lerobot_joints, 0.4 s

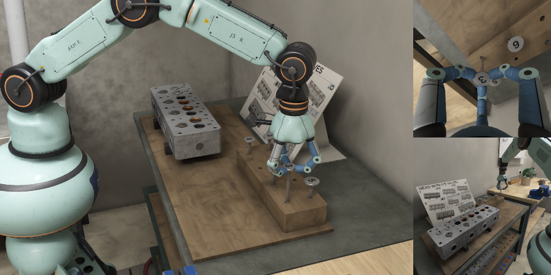R joints 33 47 65 3 65 -61, 529 -346 152, 0 1 -100, 90 45 0, 23, tips 0 -20 131, 18 10 131, -16 9 131. Torso joints 313. Base. Camera 147 -1128 681, 21 86 -45, 97 -26 -4
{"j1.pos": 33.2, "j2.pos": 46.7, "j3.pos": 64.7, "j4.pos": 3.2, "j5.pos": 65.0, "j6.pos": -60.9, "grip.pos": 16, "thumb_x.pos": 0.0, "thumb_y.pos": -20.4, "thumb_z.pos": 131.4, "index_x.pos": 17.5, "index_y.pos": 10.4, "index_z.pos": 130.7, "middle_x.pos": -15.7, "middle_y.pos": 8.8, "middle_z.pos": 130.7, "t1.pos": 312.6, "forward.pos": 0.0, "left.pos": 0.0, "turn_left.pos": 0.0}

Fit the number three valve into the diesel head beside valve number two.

{"j1.pos": 32.0, "j2.pos": 39.4, "j3.pos": 64.6, "j4.pos": 2.9, "j5.pos": 72.4, "j6.pos": -59.3, "grip.pos": 6, "thumb_x.pos": 0.0, "thumb_y.pos": -3.2, "thumb_z.pos": 120.1, "index_x.pos": -4.9, "index_y.pos": -3.4, "index_z.pos": 112.8, "middle_x.pos": 6.1, "middle_y.pos": -3.3, "middle_z.pos": 113.5, "t1.pos": 312.6, "forward.pos": -0.2, "left.pos": 0.0, "turn_left.pos": 0.0}
